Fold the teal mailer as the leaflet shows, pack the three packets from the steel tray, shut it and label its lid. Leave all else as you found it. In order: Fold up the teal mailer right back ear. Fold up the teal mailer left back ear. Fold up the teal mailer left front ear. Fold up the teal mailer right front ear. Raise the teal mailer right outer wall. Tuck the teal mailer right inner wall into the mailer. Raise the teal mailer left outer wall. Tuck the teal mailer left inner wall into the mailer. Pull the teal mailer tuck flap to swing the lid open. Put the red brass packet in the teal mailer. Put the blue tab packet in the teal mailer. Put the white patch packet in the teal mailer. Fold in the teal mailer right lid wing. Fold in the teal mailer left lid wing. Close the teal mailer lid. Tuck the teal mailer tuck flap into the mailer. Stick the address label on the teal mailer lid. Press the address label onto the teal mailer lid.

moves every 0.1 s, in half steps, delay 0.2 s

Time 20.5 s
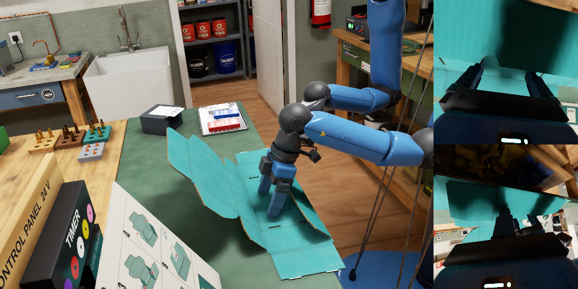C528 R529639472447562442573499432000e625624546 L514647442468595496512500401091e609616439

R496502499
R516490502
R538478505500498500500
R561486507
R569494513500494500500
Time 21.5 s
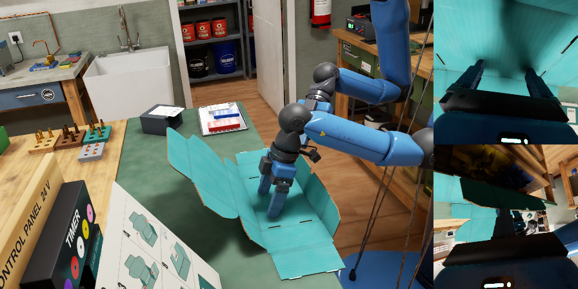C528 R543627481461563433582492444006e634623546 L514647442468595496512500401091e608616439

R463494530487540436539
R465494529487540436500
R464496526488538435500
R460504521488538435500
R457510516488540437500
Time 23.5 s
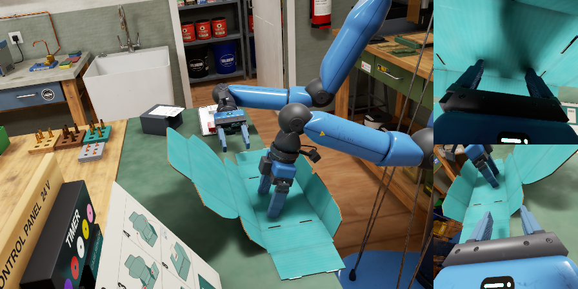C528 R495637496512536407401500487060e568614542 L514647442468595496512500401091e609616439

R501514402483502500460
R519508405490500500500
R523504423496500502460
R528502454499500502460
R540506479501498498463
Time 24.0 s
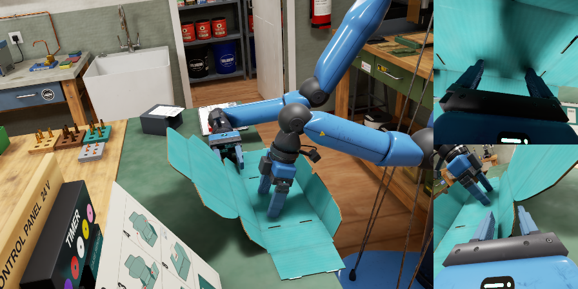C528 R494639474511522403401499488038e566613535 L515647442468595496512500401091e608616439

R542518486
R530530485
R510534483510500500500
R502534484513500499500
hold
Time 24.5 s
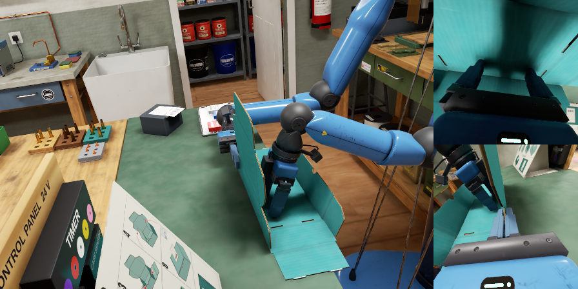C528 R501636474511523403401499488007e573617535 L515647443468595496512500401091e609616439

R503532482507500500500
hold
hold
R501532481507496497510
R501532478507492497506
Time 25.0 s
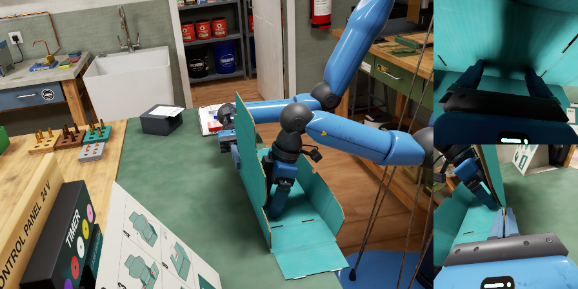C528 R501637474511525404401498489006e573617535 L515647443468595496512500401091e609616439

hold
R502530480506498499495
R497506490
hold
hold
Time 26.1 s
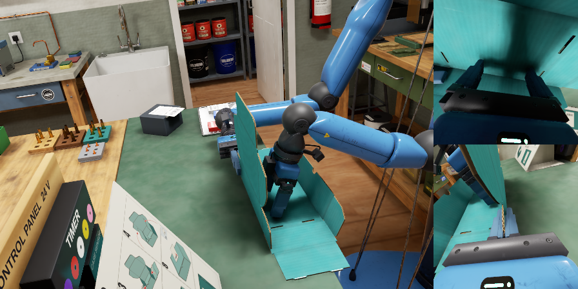C528 R501640472514526405401501485006e572616534 L517643440465593508513513402090e612618436

L512480411541494515460
L508488407540494514460
L503494406539496511460
L499500406540500506460
L496504406540500506460
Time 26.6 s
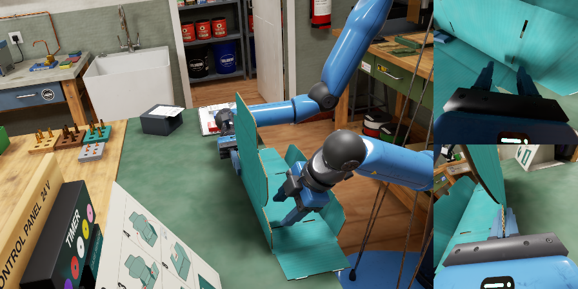C528 R501640471514527405401500485006e572616534 L521637415453578541513552415051e617619422

L488506410537500507462
L463508434522500504500
L435510463
L419512493
L420510519
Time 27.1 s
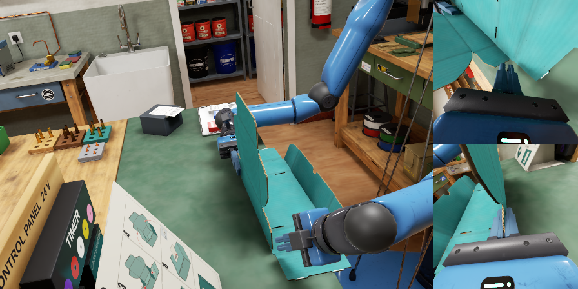C528 R501640471514526405401500485006e572616534 L513639395450563560510573432000e607610406

L449506547
R499504502502502501500 L486504561
R499504502502508501500 L522504541
R499504502503514502500 L549502511
R500504500502516501500 L561500507
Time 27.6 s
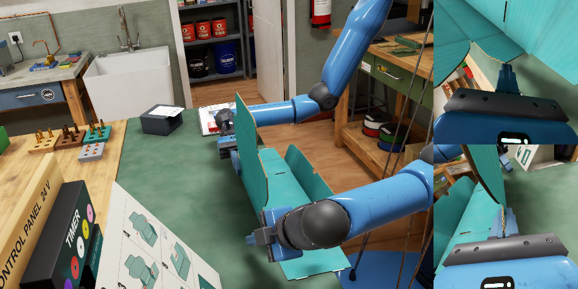C528 R501640471512527404401500488006e573617534 L504640404450564559510572431000e602608409

R498504499502516501500 L562500520
R499504502502510501500 L552502534
R499504502502506501500 L540502544
R499504502503502500500 L528502554
R499504502503498500500 L515502562
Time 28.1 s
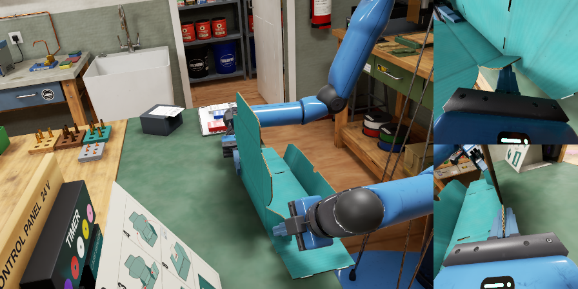C528 R501640471502527404400500498007e579619535 L519640411450564558510572431000e616617417

R500504500502490501500 L501502560
R500504500502482501500 L493500554
R502504501502478501500 L484500543
R502504501502478501500 L477500535
R502504501502482501500 L473500527
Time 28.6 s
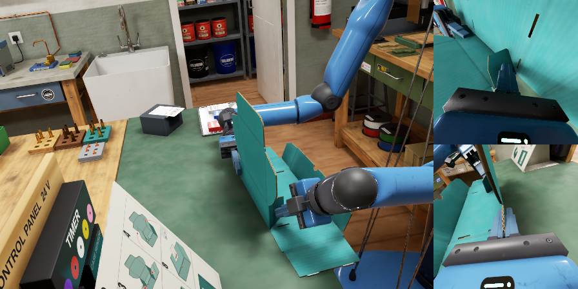C528 R501640471514527405401500486006e572616534 L519640426450564559510572431000e619620423

R503504500502486501500 L472500519
R501504498502490501500 L471500513
R501504498502494501500 L474500509
R501504498502496501500 L485500504
hold
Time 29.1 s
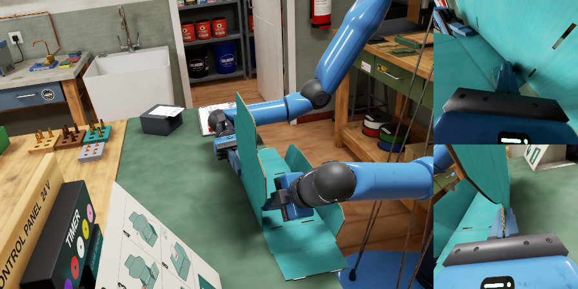C528 R501640471525527407403500474006e565613533 L512640431450564559510572431000e614618424

hold
hold
R502504501
hold
hold
R500504500502508501500 L529496474
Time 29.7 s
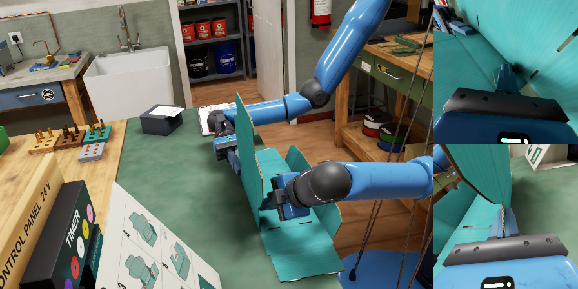C528 R501640471525527407404500474006e565612533 L511640431450564559510572431000e614618423

R500504500502514501500 L554492445
R500504500502516501500 L544488425
R500504500503514500500 L527490414498500499500
L548496419484498498500
L582506433471498499500
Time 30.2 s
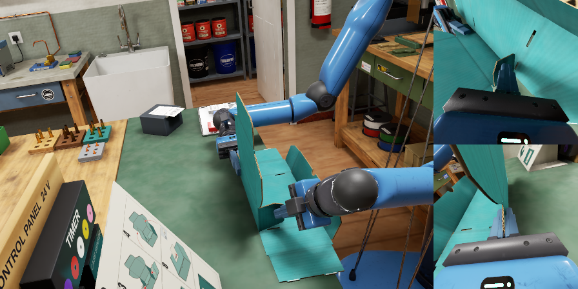C528 R501640471515527405401500484006e571616534 L520638416450564558510571431000e618619419

R502504501502500501500 L601512445465498497500
L604514451462496498500
L601518469462494502500
L597520488465494507500
L572518512477496505500
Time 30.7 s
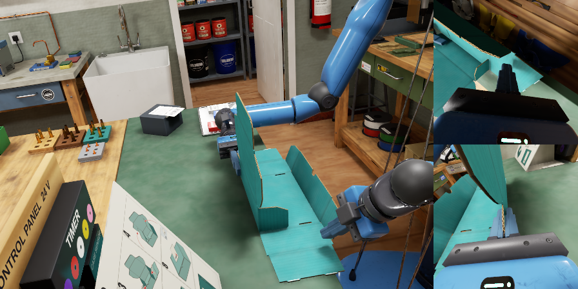C528 R501640471514527405401500485006e572616534 L546641401448579533514546412000e636624426

L540516534
L508516547
L483516547
R500504500502494501500 L466508523
R500504500502490501500 L456500496503502500500
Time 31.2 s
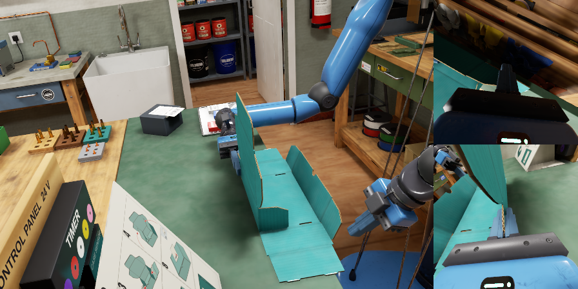C528 R501640471514527405401500485006e572616534 L555645410446580524514537408000e649626437

R500504500500488500500 L451494492505502496500
R500504500502490501500 L452490502509502494500
R500504500502492501500 L456488517509504494500
L462486529509504494500
L470482538510504493500
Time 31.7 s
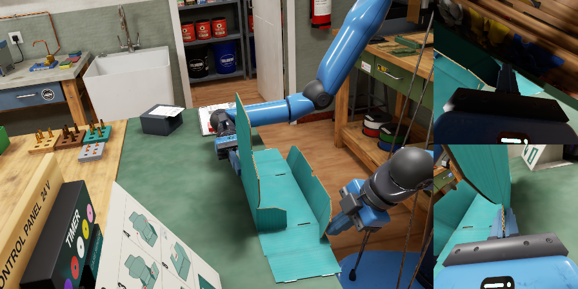C528 R501640471523527406403500476006e567613533 L543644411449581530514542410000e638625430

R502504501502502501500 L479478544509504494500
R500504500503510500500 L486478540507502497500
R500504500503516500500 L490480535
R500504500502520501500 L493484537
R500504500502520501500 L497488542
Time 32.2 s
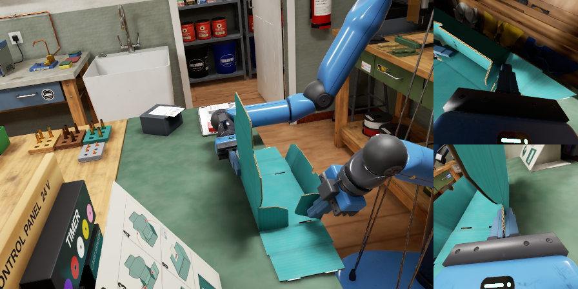C528 R501640471517527405401500483006e570615534 L537639421453581536514547413000e631624429

R500504500502520501500 L504496542
R500504500501518498500 L512504538
R500504500501516498500 L521508532
R500504500502516501500 L526512529
R500504500502512501500 L525512523
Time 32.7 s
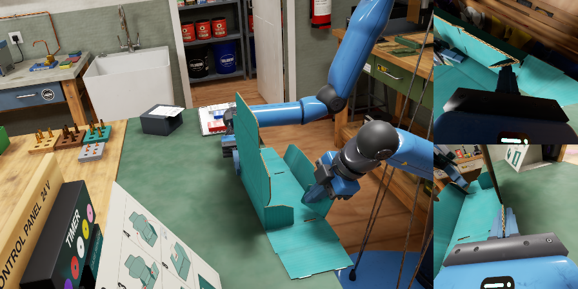C528 R500640471500527404400500500007e580620535 L540638432453581536514547413000e636625432

R498504499500508500500 L520512517
L511508508
hold
hold
hold
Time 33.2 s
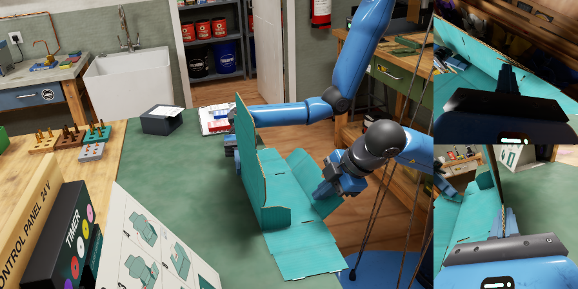C528 R500640471495527404400500505007e583621535 L544640435453581536513547413000e642625434

hold
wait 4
R498502499501496498500 L477484464
R498502499502488497500 L459466434497500500540
R497504498501486496500 L472454450481498506540
R498504499502486497500 L491448481463496510540
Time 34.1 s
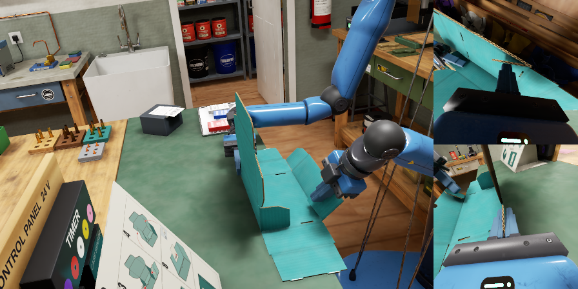C528 R501640471500527404400501500006e580620535 L540636428453581536513546412000e635624431

R502504501501488498500 L496448495455496515540
R503502502501492498500 L487454493455494515538
L473462486455494515500
R500502500500498500500 L465472477459496512500
L474484484474498509500
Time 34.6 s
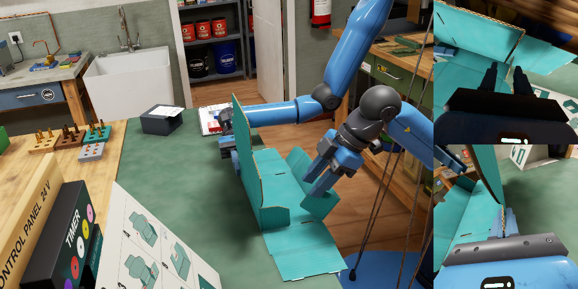C528 R501640471510527404400504491006e574617534 L536624424442582500514510402046e632624434

hold
R500502500502500501500
hold
hold
hold
L507526500
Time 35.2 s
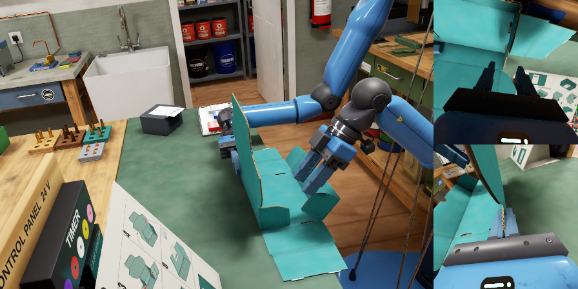C528 R501640471510527404401504490006e574617534 L533622422439579491515500401046e631624434

L514552500
L512566501
L502572501
L497572500
L496566499
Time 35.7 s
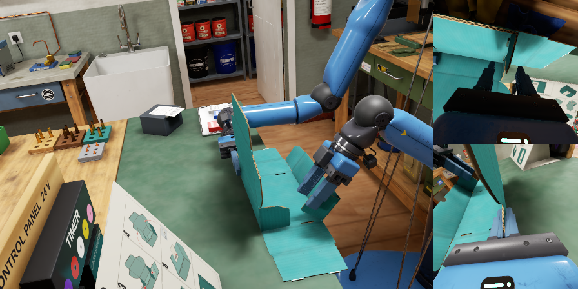C528 R501640471510527404401504490006e574617534 L534636422439579491515500401046e641625435

L493544500
L487520498
L471504496
L457498494501500498481
R498504499 L447506492
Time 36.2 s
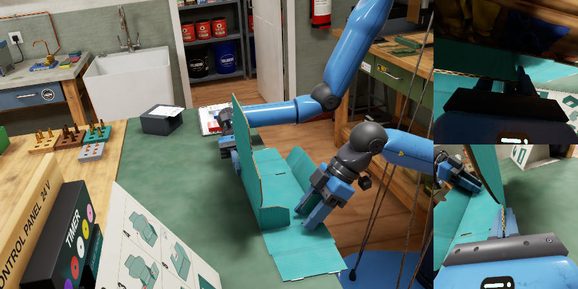C528 R501640471510527404401504491006e574617534 L531645422439579491515500401046e641625435

L445514490500498497460
L465520494501498496463
L487520498502500497500
hold
L497518498496500499500
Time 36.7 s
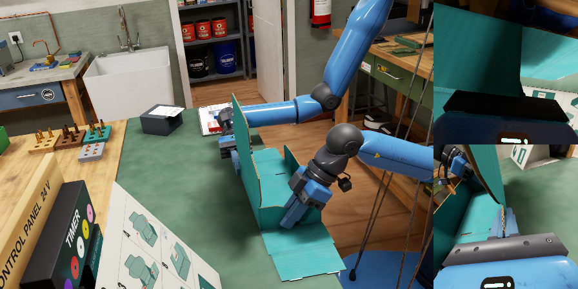C528 R501640471510527404401504491006e574617534 L521646420442581492515501401007e630624434

L496516495487498498500
L497516493478498496500
L497516493480496498500
hold
hold
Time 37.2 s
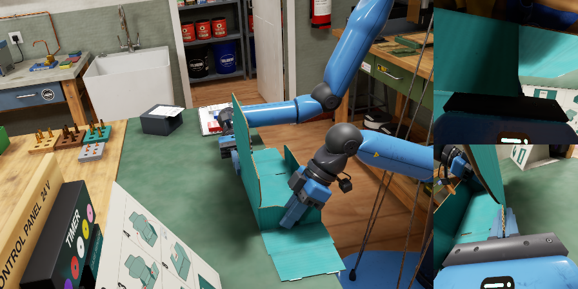C528 R501640471510527404401504491006e574617534 L521646420442581488512494401007e630624434

hold
R501502498495496504516
R501500506490494507500
R497496535495496507500
R492494573504498505500
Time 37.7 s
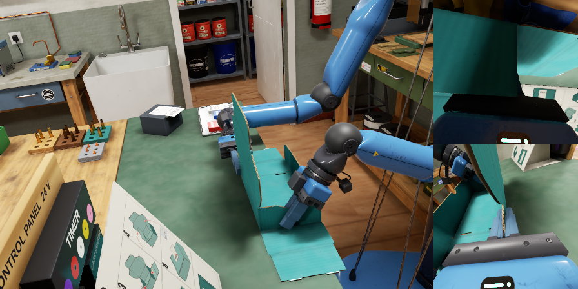C528 R501640472512526404401502488007e573617534 L521646420442581488513494401007e630624434

R481488602511500505500 L501516491490494497500
R481488595516498509500
R479492566518490533500
R477496535521480557478
R477502518521476567500
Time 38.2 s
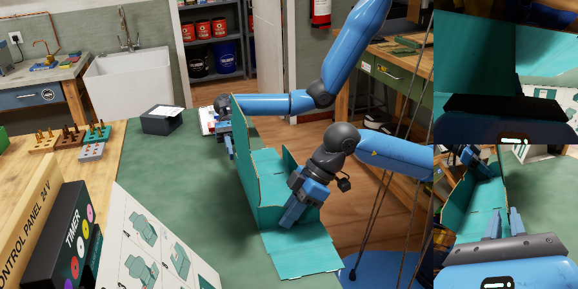C528 R497638493511537408402490484022e570616541 L521646420443581487513494401007e630624434

R476504510520476568500
R470504501520478568500
R470506491518478567500
R476508485520476568500
R482508480521476567500
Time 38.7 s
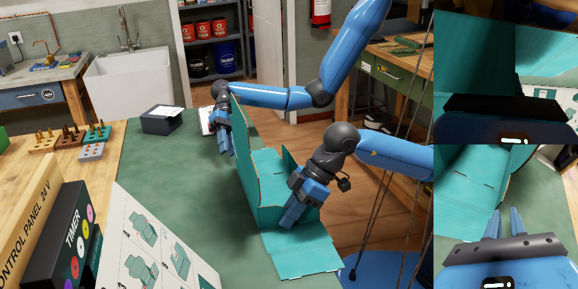C528 R491638495499558419433439458010e570615539 L521646420443581487513494401007e629624434

R491506474521478567500
R499504470520478568500
R503504468518476567500
R507504473517478562500
R525504493512486538500
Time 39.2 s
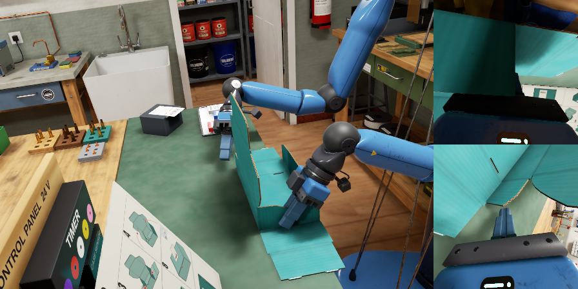C528 R489640488475565428493424435000e581620535 L521646420443581487513494401007e629624434

R545502513503496512500
R559502510
R563502498
R557502482
R549502469
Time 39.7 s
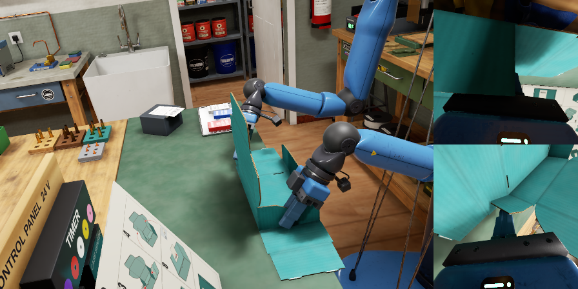C528 R502640488468563429509428431000e597624536 L521646420443581487513494401007e629624434

R540502455
R531502446
R518502444
R504502446
R494500454
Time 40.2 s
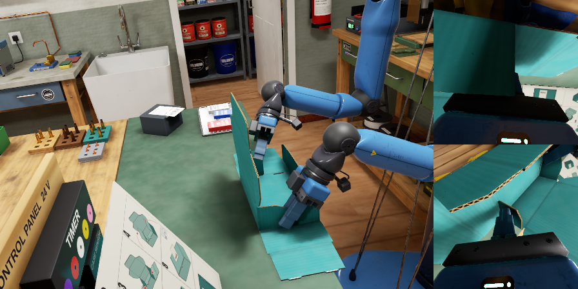C528 R513640476468563430509428431000e606625536 L521646420443581487513494401007e629624434

R486500461
R482500467
R477502474
R475500480
R480500486
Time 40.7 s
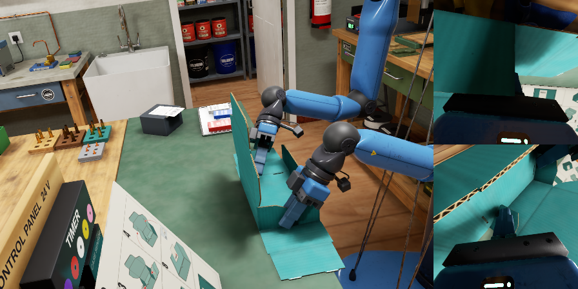C528 R509640465468563429509428431000e600625533 L521646420443581487514494401007e629624434

R487500491
hold
R497502500
hold
hold
hold
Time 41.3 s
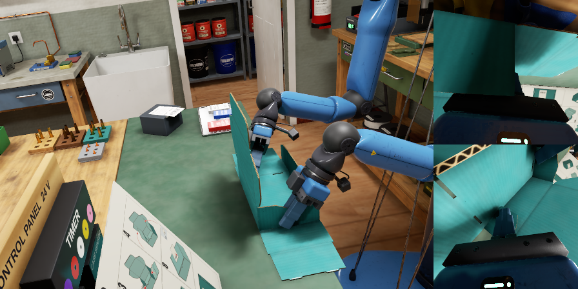C528 R507640463468563429509428431000e597624532 L521646420443581487514494401007e629624434

hold
hold
hold
R496502499
R496504499
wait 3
R512498531500498500500
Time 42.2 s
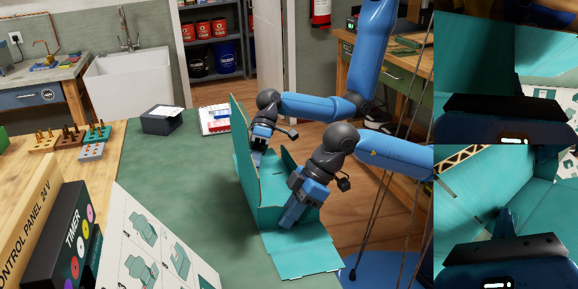C528 R506640463468563429509428431000e597624532 L521646420443581487514494401007e629624434

R522492565
R511490581
R499490588
R518494584502496497500
R546498580504492491500
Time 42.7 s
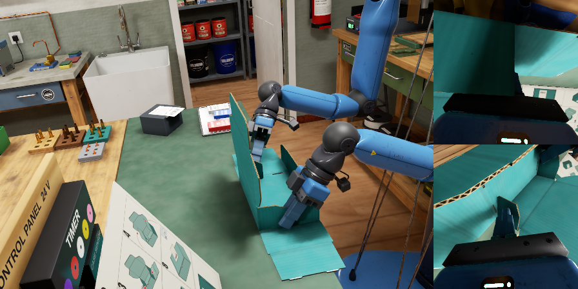C528 R509638480469563429510428432000e602625536 L521646420443581487514494401007e629624434

R561502576505490489500
R566502572504490491500
R573506560504490491500
R580510543504490491500
R575510512
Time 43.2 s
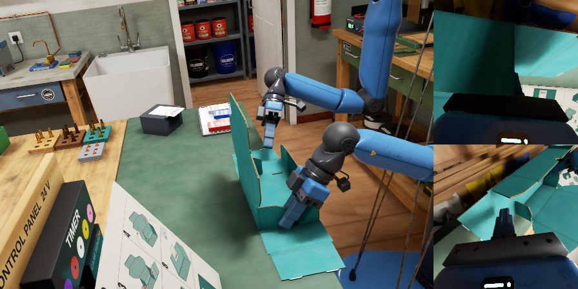C528 R526638501479567429510429430000e613626538 L521646420443581487514494401007e629624434

R561510477502498497500
R538510444
R514506429
R485502455
R460502486
